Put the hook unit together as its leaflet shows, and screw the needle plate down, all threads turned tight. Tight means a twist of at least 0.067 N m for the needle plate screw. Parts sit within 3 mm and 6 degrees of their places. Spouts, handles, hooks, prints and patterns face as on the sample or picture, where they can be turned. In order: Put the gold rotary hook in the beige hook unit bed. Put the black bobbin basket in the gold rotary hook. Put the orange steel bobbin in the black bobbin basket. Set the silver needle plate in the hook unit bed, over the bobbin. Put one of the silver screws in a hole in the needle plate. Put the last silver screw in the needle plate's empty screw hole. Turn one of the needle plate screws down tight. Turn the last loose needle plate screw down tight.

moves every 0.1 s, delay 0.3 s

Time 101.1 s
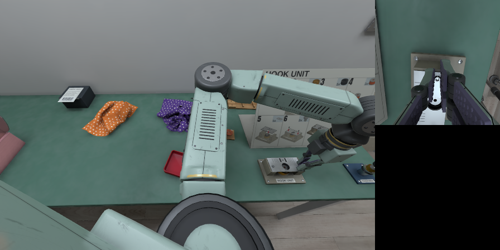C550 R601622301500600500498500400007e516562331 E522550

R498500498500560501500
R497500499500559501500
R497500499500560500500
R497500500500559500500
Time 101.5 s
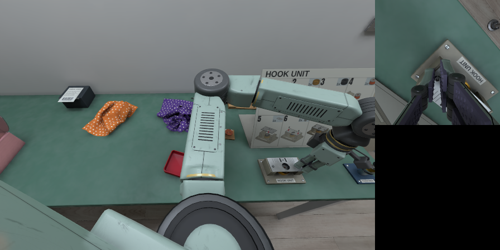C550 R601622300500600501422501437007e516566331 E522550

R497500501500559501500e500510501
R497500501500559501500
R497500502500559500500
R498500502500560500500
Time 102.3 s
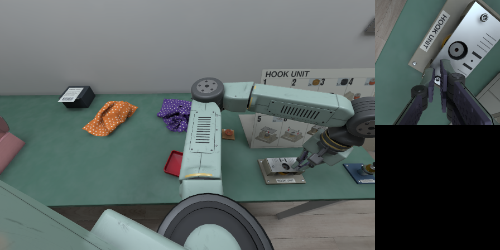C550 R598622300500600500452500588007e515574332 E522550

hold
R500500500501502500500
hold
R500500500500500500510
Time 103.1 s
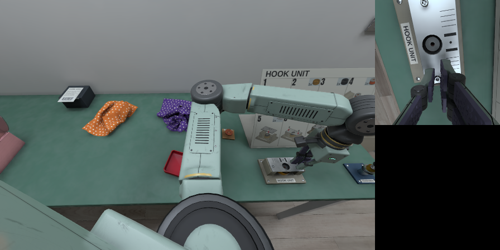C550 R598622301500600500513500599010e515576333 E522550

R501498497500443500500e501496500
R502500497500441500500
R503500497500440500500
R502500498500440500500
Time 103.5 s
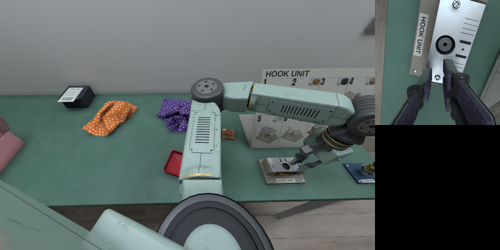C550 R598621301500600500467500594014e515574332 E522550

R503499499500441500500
R503500500500441499500
R504500500500440499500
R503500501500441500500
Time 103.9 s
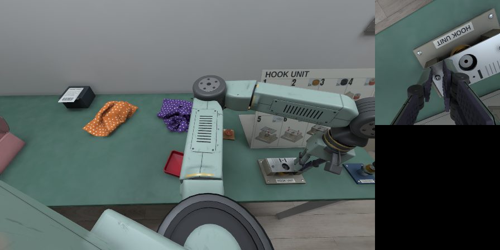C550 R599622300500600500406499535014e516572332 E522550

R503500502500441500500
R502500502500441499500
R502500502500440499500e499494499
R501500503500442500500
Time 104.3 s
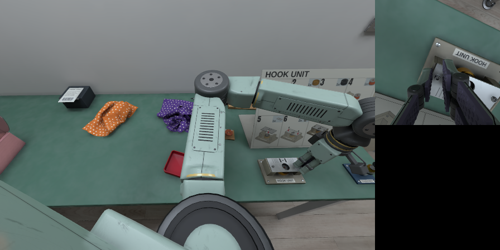C550 R601622300500600501413500451014e517568332 E522550

R501500503499441500500
R500499503500441500500
R499500504500441500500
R498500503500440500500
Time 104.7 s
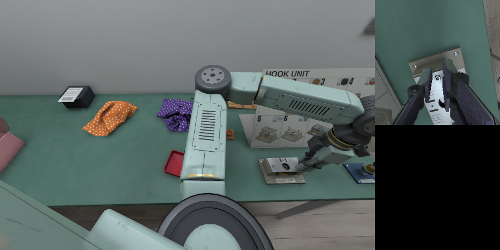C550 R601622301500600500482500402014e516564331 E522550

R498500503500440500500
R497500502500440500500e496490498
R497500502500441500500
R497500501500442500500
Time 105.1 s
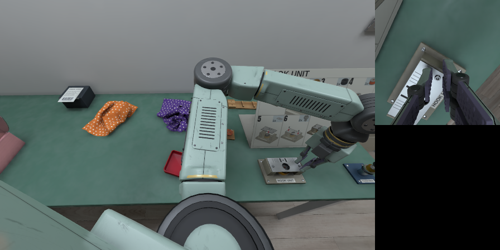C550 R601621302500600500564500423014e515558330 E522550

R497500500500440500500
R497501499500440500500
R497501499500441500500
R497501498500446500500
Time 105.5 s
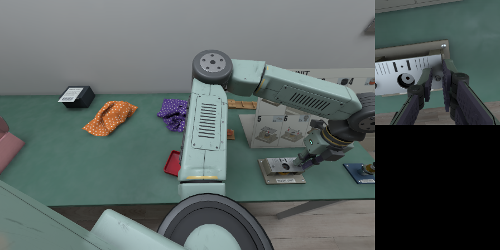C550 R600622303500600500600500499014e514553329 E522550

R498501499500464500500
hold
hold
hold
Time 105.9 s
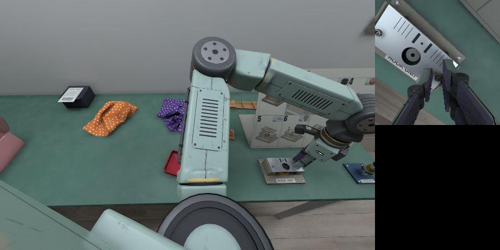C550 R598622302500600500569500572014e513546326 E522550

R500500500500502500486
R501500500500508500500
R502500501500527500500e501512505
R503500501500547500500
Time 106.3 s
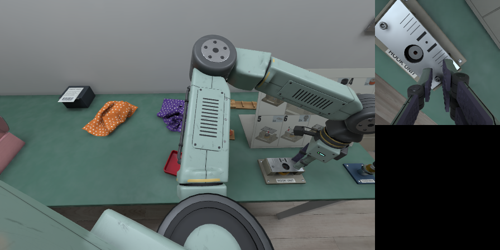C550 R598622302500600500566500575014e513544326 E522550

R503500501500556500500
R504500501500560500500
R504500500500559500500
R504500499500558500500
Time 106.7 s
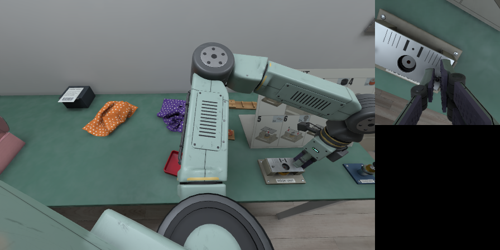C550 R599622303500600500593500536008e513549327 E522550

R503500498500559500500
R503500498500559500500
R502500497499560500500e501517504
R502500497499560500500
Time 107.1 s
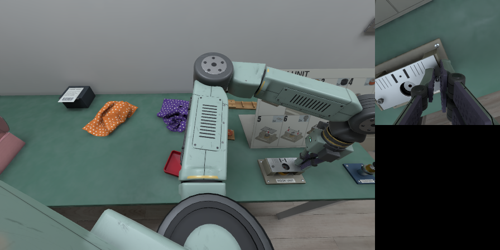C550 R601622303499600501588501452007e515555329 E522550

R501500497500559500500
R500500497500559500500
R499500497500559500500
R499500497500560500500
